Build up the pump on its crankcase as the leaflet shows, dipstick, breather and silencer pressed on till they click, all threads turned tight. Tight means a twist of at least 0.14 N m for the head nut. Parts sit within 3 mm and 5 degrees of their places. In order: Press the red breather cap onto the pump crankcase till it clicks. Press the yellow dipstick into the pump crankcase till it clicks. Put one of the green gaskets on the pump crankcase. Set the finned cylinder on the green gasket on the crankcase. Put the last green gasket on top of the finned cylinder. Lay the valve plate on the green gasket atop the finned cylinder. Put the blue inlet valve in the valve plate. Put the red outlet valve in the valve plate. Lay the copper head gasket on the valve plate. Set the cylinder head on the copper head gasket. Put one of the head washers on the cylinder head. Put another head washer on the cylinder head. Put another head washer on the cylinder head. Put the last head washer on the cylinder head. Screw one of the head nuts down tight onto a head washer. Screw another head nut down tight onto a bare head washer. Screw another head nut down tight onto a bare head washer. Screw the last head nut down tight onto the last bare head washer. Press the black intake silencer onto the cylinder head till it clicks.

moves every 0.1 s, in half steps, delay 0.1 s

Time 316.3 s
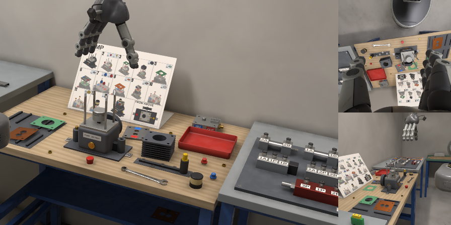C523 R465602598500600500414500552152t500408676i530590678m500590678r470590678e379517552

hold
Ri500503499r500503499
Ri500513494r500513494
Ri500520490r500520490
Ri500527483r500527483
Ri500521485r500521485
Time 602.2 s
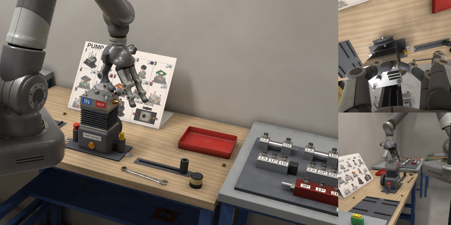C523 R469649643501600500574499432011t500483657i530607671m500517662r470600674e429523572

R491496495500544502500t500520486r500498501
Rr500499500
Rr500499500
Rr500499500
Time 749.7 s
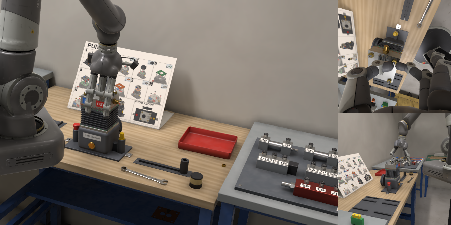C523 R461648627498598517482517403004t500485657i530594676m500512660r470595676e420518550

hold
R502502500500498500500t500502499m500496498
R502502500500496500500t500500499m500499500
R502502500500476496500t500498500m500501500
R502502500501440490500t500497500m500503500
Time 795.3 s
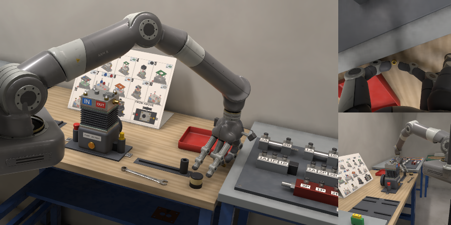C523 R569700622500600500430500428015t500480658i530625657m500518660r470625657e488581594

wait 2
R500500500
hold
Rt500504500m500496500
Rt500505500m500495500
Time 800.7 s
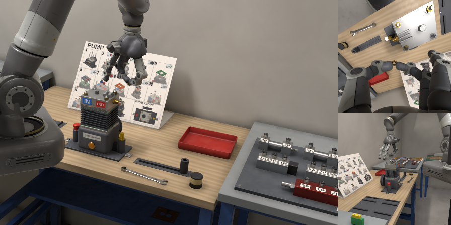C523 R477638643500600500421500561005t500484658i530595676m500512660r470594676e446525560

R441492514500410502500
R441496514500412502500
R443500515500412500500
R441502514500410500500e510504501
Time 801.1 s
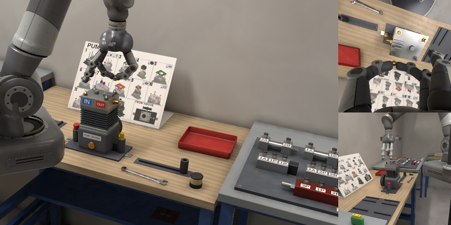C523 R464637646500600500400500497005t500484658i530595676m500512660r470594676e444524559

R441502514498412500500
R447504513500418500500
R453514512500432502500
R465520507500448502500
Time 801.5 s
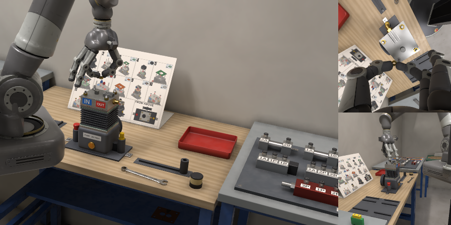C523 R452638649500600500420500440005t500484658i530595676m500512660r470594676e448525560

R480522506500468502500
R490518503500486500500
R496510500
hold
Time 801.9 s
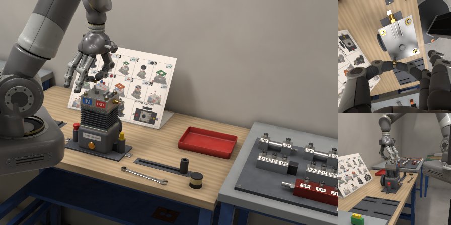C523 R449642649500600500431500428005t500484658i530595676m500512660r470594676e450527562

hold
R502500500500500500500
hold
hold
hold
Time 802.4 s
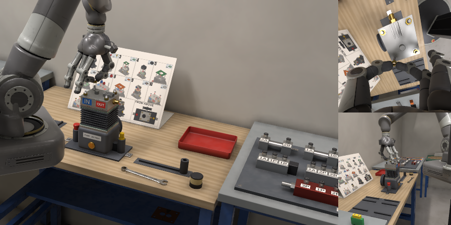C523 R449642649500600500431500428005t500484658i530595676m500512660r470594676e450527562

hold
R500506498
R498512498
R498516500
R500518500
R500516500
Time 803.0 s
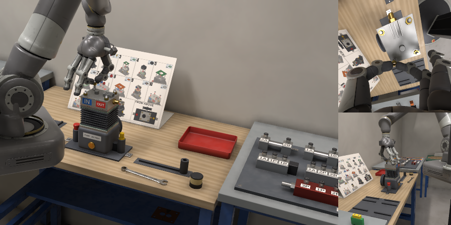C523 R448645649500600499430500428005t500484658i530595676m500512660r470594676e452528564

R500512500
hold
hold
R500502500500546500500
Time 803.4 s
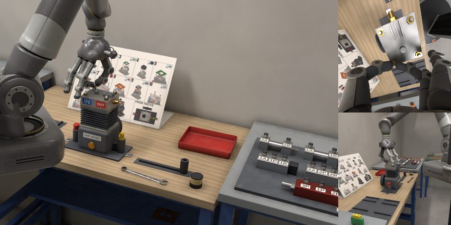C523 R449647649500600500431500428006t500484658i530595676m500512660r470594676e452528564

R500502500500590498500
R498502500498604498500
R498502500498604498500
R500502500500604498500
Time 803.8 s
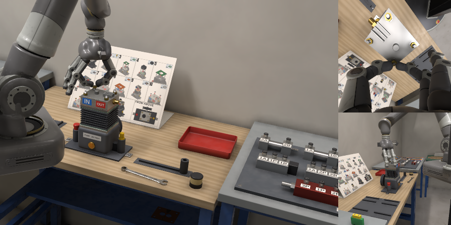C523 R449647650501600499402500483006t500483658i530595676m500512660r470594676e446526566

R500502500500602496500
R500502500500602496500
R500502500500604496500
R500500500500602496500
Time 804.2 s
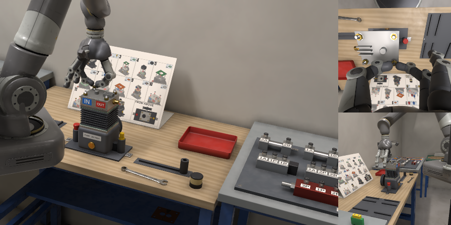C523 R449647650502600497418503557005t500483658i530595676m500512660r470594676e441525568

R500500500500602496500
R500500500499602494500
R500500500501602494500
R500500500501602494500
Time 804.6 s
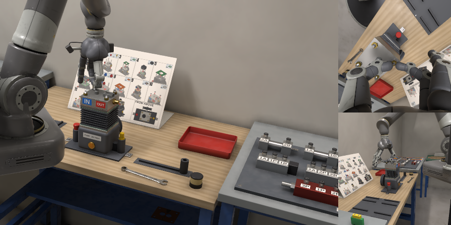C523 R449647650503600495482505598005t500483658i530595676m500512660r470594676e437525570

R500500500501602494500
R500500500501600492500
R500500500501600492500
R500500500501600492500
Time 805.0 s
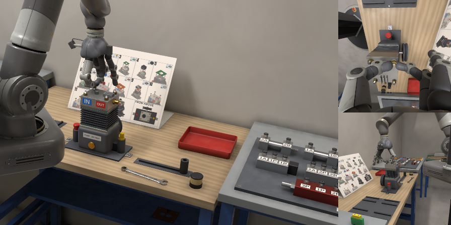C523 R449647650504600493556503583005t500483658i530595676m500512660r470594676e434525572

R500500500503600492500
R500500500503598492500
R500500500503596492500
R500500500501592492500
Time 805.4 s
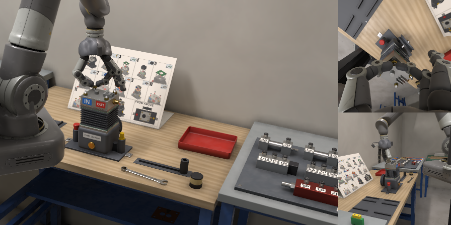C523 R449647650504600492598498522005t500484658i530595676m500512660r470594676e431524573

R500500500501560494500
hold
hold
hold
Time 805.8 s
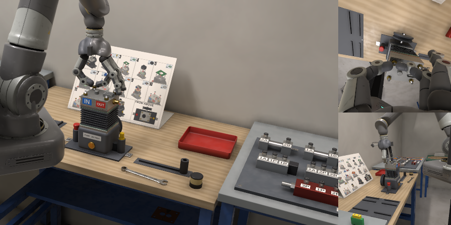C523 R449647649505600491599494486005t500484658i530595676m500513661r470594676e430524574

R500500500500498500500t500503499m500496498
R500500502498490500500t500501500m500499500
R500500502496454502500t500498500m500501500
R500500502495418507500t500497500m500503500
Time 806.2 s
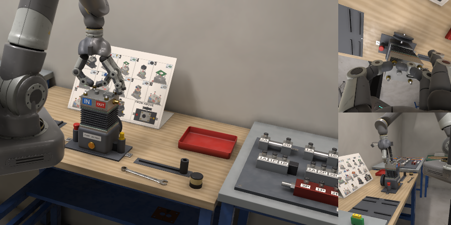C523 R449647650505599491600495502006t500484658i530595676m500513661r470594676e431525574

R500500500493404509500t500496500m500503500
R500500500493402509500t500498500i500505497m500504500r500506498e520504498
R500500500493400509500i500517491m500502500r500518491
R500500500493400511500i500522486r500520489
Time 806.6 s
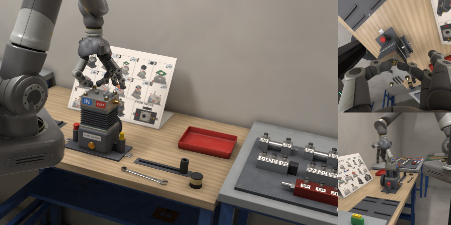C523 R449647650506599490572503569013t500481658i530602673m500517661r470602673e434525574

R498500502493398511500i500517489r500518488
R498500500493398511500i500513490m500500499r500513490
R498500498491396511500i500509493r500509493
R498500498491396511500t500501500r500506495
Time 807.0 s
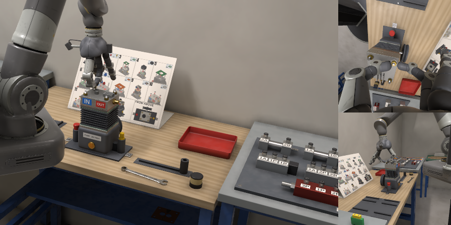C523 R449647650506599489501511599013t500480658i530622659m500517660r470622659e438526574

R500500500491398511500
R500500500491398511500i500501499
R498500500491398511500r500503497
R498500500491398511500
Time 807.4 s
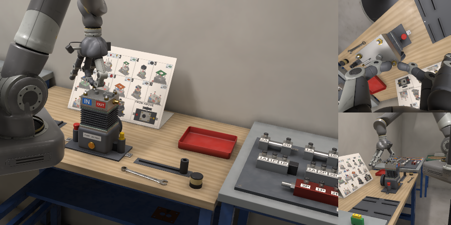C523 R448647650507599488430514570012t500481658i530624657m500517660r470622660e441527574

R500500498491398513500
R500500498491398513500e530508497
R500500498491398513500
R500500500491398513500
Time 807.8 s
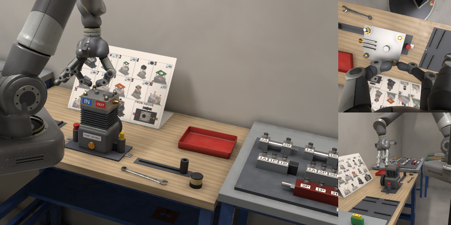C523 R448647650508599487400508499012t500481658i530625657m500517660r470622659e447529573

R500500500489398513500
R500502498489396513500e558526497
R502502498489400515500e592544493
R504500500493436511500e570538494
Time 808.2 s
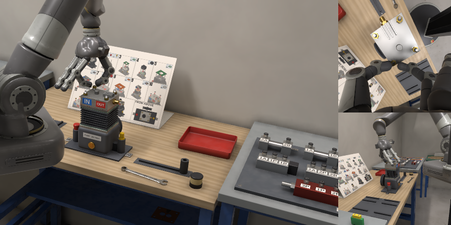C523 R448647649508599485430495428012t500481658i530625657m500517660r470622659e459534573

R500498502498476504500
hold
R498500498500502498500
hold
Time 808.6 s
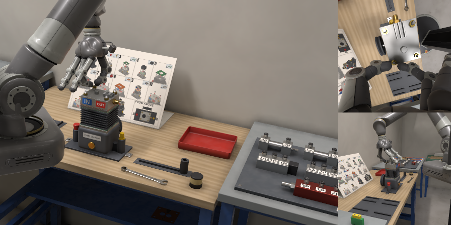C523 R448647649508599485438494421012t500481658i530625657m500517660r470622659e462536572

R502500500
Rt500504500m500497500r500502498
Rt500505500m500495500
R500500500t500505500
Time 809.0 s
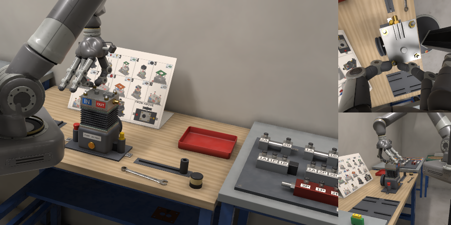C523 R449647649508599485438494422008t500483658i530625657m500514660r470622660e462536572

Rt500500499m500495500r500503497
Rt500500499m500499500
Rt500502498i500498502m500497498r500502498
Rt500505497i500494505m500495496r500498501
Ri500493506m500493496r500494505
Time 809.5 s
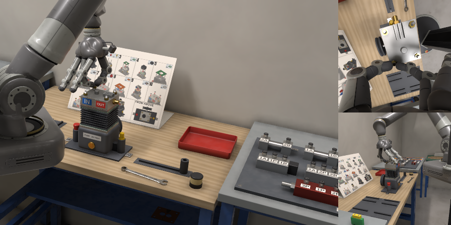C523 R449647649508599485438494422006t500484658i530623659m500513660r470619662e462536572

R500500500500504500500i500492506r500493505
R498500500503542494500t500506497i500492506r500495504e458476506
R498500500507584487500i500492506m500492496r500496503e415456510
R498500500508602483500i500492505r500494504
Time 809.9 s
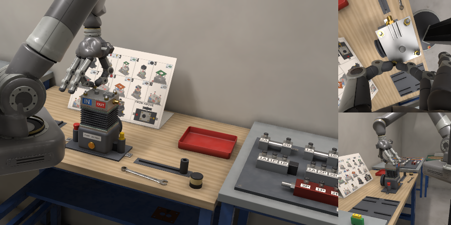C523 R449647649508599485417499445005t500484658i530613667m500512660r470612668e454532574

R498500500511604485500i500492505r500497502
R500500500511602485500t500506497i500492505m500493496
R500500500509600485500i500492505r500498501
R500500502507598485500
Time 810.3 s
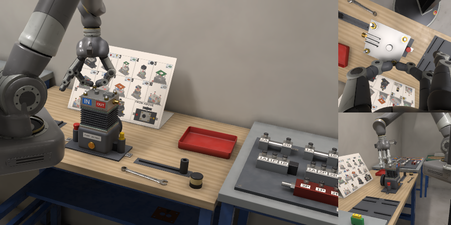C523 R448647650508599486403511520005t500483659i530603673m500512660r470607671e446529574

R500500500509598485500
R500500500509598485500t500506496i500498501r500497502
R500500500509598485500
R500500500509598485500
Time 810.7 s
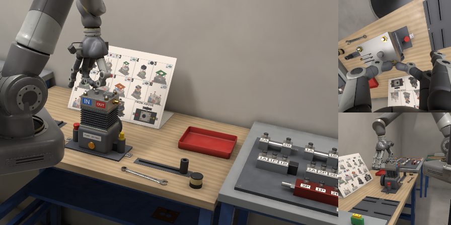C523 R449647650509599485444517581005t500483659i530599675m500512660r470604673e442528576

R500500500509598485500
R500500500509598485500i500499500r500501499
R500500500509598485500
R500500500509596485500i500498500r500500499
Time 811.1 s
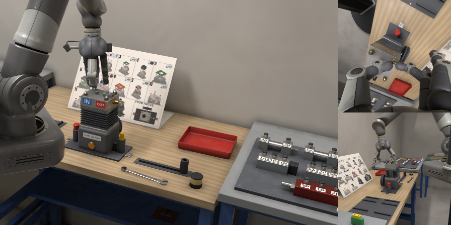C523 R449647650509599485517513598005t500483659i530598675m500512660r470604673e438527576

R500500500509596485500i500497501r500497501
R500500500509598485500i500497501r500495502
R500500500509598485500r500494503
R500500500509598485500r500494503
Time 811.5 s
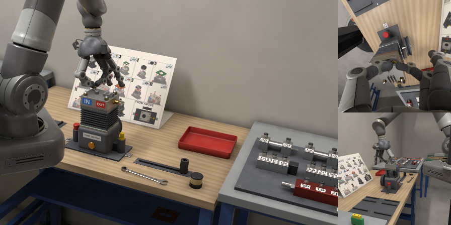C523 R449647650508599485580502560005t500484658i530595676m500512660r470599674e434526577

R500500500509598485500
R500500500509598485500
R500500500507586487500
R500500500503548492500
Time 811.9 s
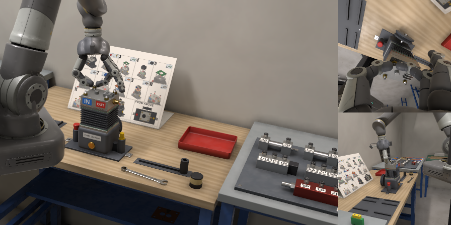C523 R449647650508599485599491493005t500484658i530595676m500513661r470595676e431526577

hold
hold
R500500500500496500500t500504498
R500500500500488502500t500502499m500496498
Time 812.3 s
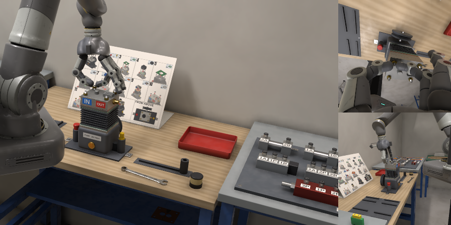C523 R449647650509598485599489488005t500484658i530595676m500513661r470595676e431526578

R500500500497456506500t500499500m500501500
R500500502493422513500t500498500m500502500
R500500502491406515500t500496500m500504500
R500500500491402515500m500503500
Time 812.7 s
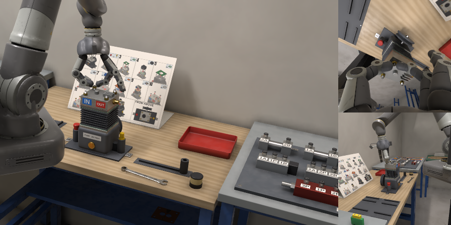C523 R449647650508599485593498537009t500483658i530595676m500515661r470595676e433526577

R500500500491402515500t500499500i500514493r500514492
R500500500491402515500i500517491r500517491
R500500500493402515500i500517490r500516490
R500500500493404515500i500516489r500515489
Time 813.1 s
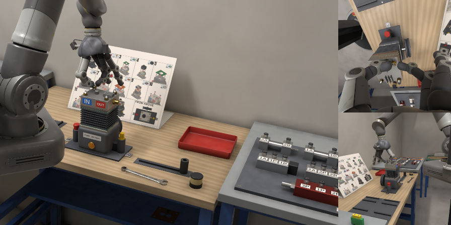C523 R449647650508599485542510590012t500481658i530611668m500517661r470611668e436526577

R500500500491404515500i500513490r500513490e522504496
R498500500491402513500
R498500498491402515500i500503497m500500499r500504496
R498500498491402515500i500505496
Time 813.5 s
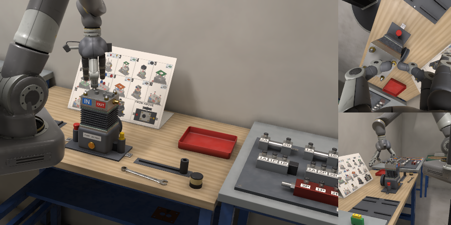C523 R448647650509599486468516593012t500481658i530620661m500517660r470624658e440527576

R500500500491400515500r500502498
R500500500491398515500i500503497
R500500498491398515500
R500500498491398515500
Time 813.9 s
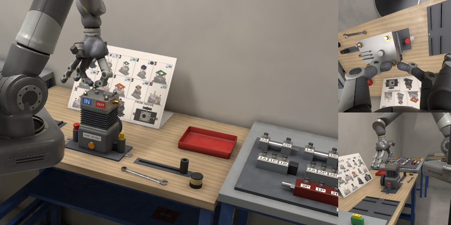C523 R448647650508599486411514542012t500481658i530624657m500517660r470623659e443528575

R500500498491398515500
R500500498491400515500e530510495
R500500498491398515500
R502500500491398515500
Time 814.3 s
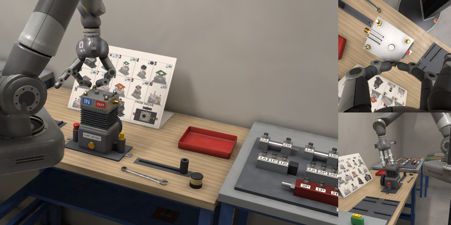C523 R448647649508599486406503466012t500481658i530624657m500517660r470623659e449530574

R500500498489398515500e556524495
R500500500493422511500e568532494
R504500500497464506500
hold
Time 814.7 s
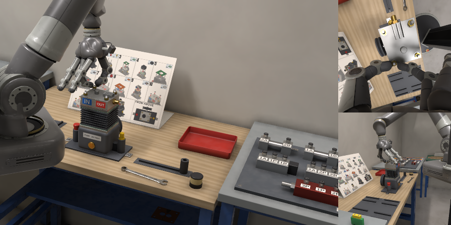C523 R449647649508599485438493421012t500481658i530624657m500517660r470623659e459535573

hold
hold
Rt500505500m500495500r500502498
hold
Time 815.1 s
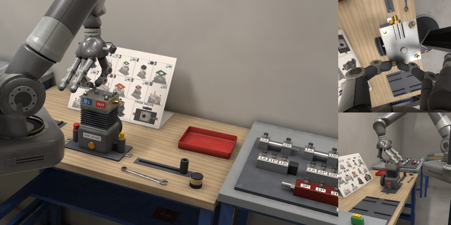C523 R449647649508599485438493422010t500482658i530624657m500516660r470623659e459535573

Rt500505500m500495500
Rt500499499m500499500r500502498
Rt500501498i500499501m500497498
Rt500503497i500494505m500494496r500499501
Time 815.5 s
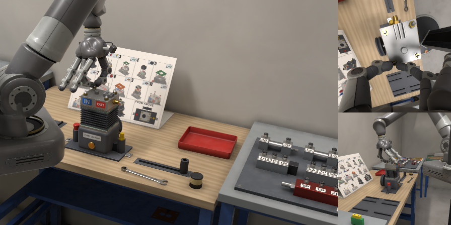C523 R449647649508599485438493422007t500483658i530624657m500513660r470622660e459535573

Rt500505497i500493506m500493496r500495504
Ri500492506r500492507
R498500500502524496500i500492506r500491507e476488502
R498500500505564489500i500492506r500492506e440472508
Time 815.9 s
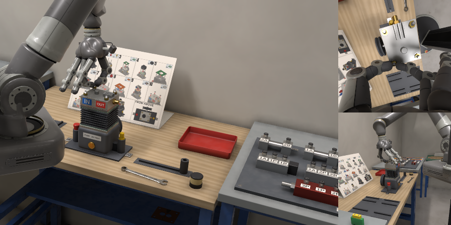C523 R449647649508599485432494426006t500483658i530615665m500513660r470614666e457534573

R498500502509592485500i500492505
R498498502511600485500t500506497i500492505r500497502
R500500500509598485500i500492505
R500500500509598485500i500492505r500499501
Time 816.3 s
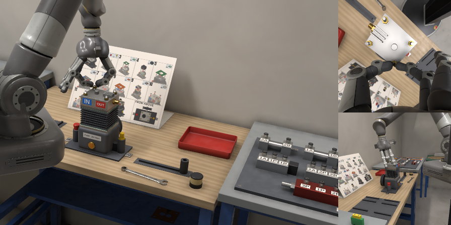C523 R448647650508599485401507490006t500483658i530605671m500512659r470608670e448530574

R500500500509598485500i500492504r500499501
R500500500509598485500
R500500500509598485500i500496502
R500500500509598485500i500497501m500494498
